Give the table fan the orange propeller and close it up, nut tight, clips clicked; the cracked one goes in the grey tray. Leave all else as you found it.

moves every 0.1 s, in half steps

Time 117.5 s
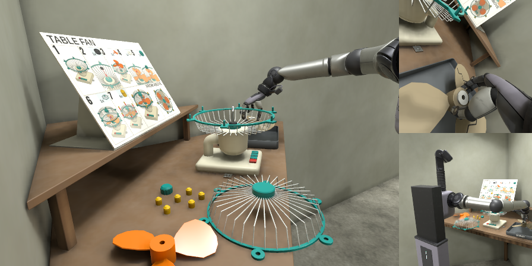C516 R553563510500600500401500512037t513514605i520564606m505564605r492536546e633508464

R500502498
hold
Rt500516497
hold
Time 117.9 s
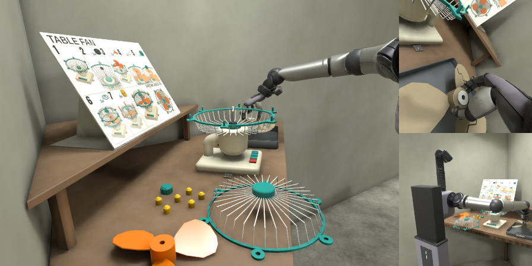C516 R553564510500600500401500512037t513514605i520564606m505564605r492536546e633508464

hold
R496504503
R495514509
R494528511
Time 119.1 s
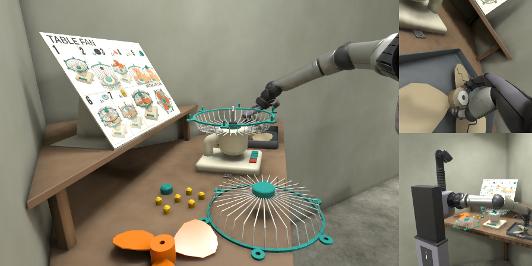C516 R551576513500600500401500512037t512514605i520564606m505564605r492536546e624503466

Rt502516497
hold
hold
Rt501508499i500496499m500496499
Rt499500500i500499500m500499500
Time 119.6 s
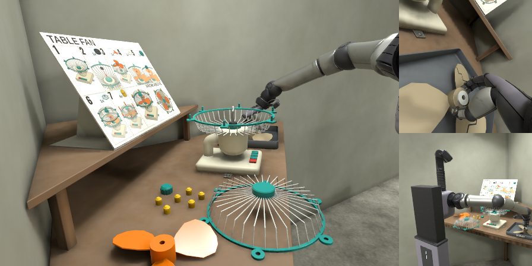C516 R551576513500600500401500512038t512514605i520564606m505564605r492536546e624503466

Rt500499500i500502500m500501500
Rt500498500i500503500m500503500
Rt500497500i500504500m500504500
Rt500492500i500507500m500508500r500499502
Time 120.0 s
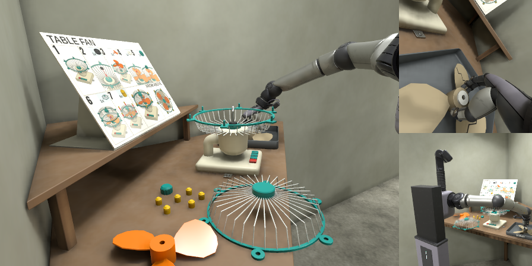C516 R551576513500600500401500512045t512511605i520568606m505568605r492536546e624503466

Rt500492500i500508500m500508500r500499504
Rr500499504
Rt501498500i500502500m500502500r500499505
Rr500499504
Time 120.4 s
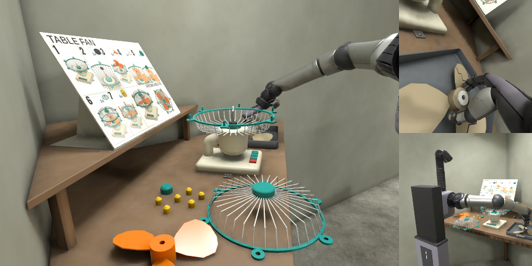C516 R551577513500600500401500512058t512504605i520575606m505575605r492535551e624503466

Rr500499504
hold
R500480498e512504500
R500450498r500500501e526508498
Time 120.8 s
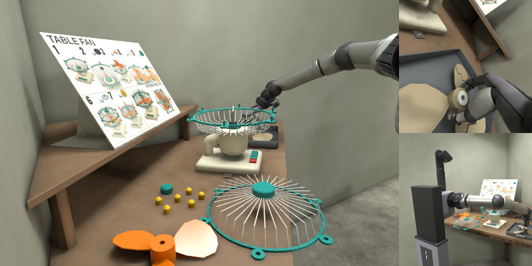C516 R551575513500600500401500512058t513504605i520574606m505575605r492534555e624503466

R500412498500496500500
R502382498500494500500
R498366490500490498500
R493360479500490498500
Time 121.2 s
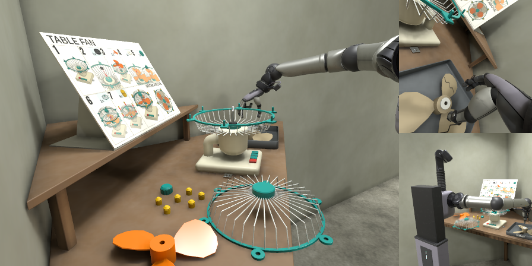C516 R551556512500600500400500508058t513504605i520574606m505575605r492534556e630504465

R483366458500490498500
R474378435500490500500
R465394414500490500500
R458408399500488500500
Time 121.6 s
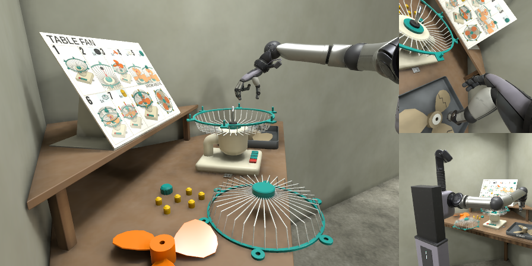C516 R547536501500600500400500502058t513504605i520574606m505575605r492534556e632504465

R453424388500488500500
R449436378500488500500
R448448374500488500500
R446456371500490500500
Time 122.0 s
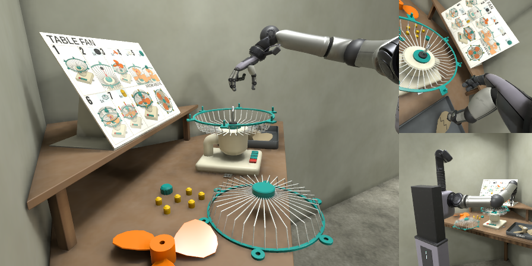C516 R539526484500600500400500496058t513504605i520574606m505575605r492534556e631501465

R446464369500490500500
R446472369498490500500
R445478367498488500500
R445484367498488500500
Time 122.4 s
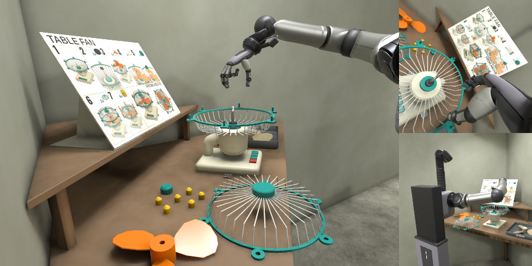C516 R529521459500600500401500489058t513504605i520574606m505575605r492534556e625493465

R443488365500488500500
R443492367500488500500
R443494365500490500500
R445498365498490500500e425442473
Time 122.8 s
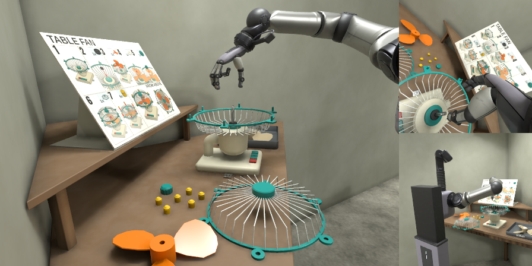C516 R519519437501600501401501483058t513504605i520574606m505575605r492534556e615481462

R445502365498490502500e420446468
R445506367498488502500e415452462
R445508367498488502500e412450453
R445512367500488500500e407456445
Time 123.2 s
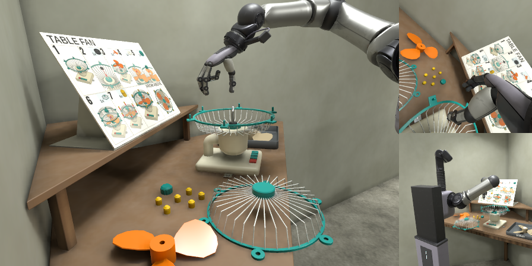C516 R510521415501600500403501477058t513504605i520574606m505575605r492534556e601471455

R445516367500490500500e406462438
R445518367500490500500e405470432
R445522367498490502500e406478425
R446526369498488502500e407488419
